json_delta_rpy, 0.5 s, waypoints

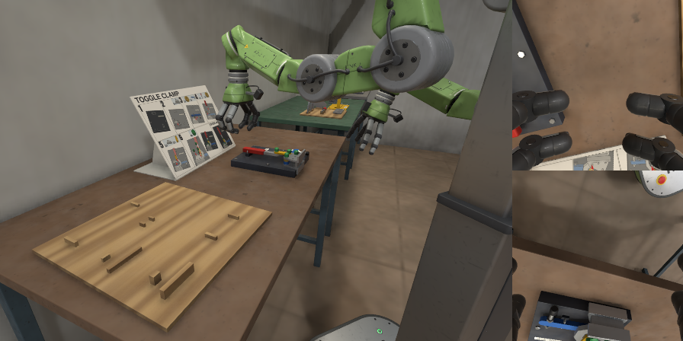R 371 -97 111, 15 31 -94, -91 42 0, 126, tips 18 -74 147, 18 74 147, -18 74 147, -18 -74 147. L 462 324 168, 0 0 -100, -42 91 0, 40, tips 18 28 130, 18 -29 131, -18 -28 131, -18 28 130. Base. Camera -330 617 391, 84 -38 -39, -40 -91 1

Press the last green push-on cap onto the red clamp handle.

{"right": {"position": {"x": -0.3, "y": -0.2, "z": 0.1}}, "left": {"position": {"x": -4.8, "y": 8.4, "z": 3.0}, "rotation": {"roll": 0.0, "pitch": 0.1, "yaw": 0.3}, "thumb": {"thumb_x": 0.0, "thumb_y": 0.6, "thumb_z": 0.8}, "index": {"index_x": 0.0, "index_y": -0.7, "index_z": -0.4}, "middle": {"middle_x": 0.0, "middle_y": -0.3, "middle_z": -0.3}, "ring": {"ring_x": 0.0, "ring_y": -0.6, "ring_z": -0.1}}, "base": {"forward": -0.1, "left": 0.1, "turn_left": 0.0}}
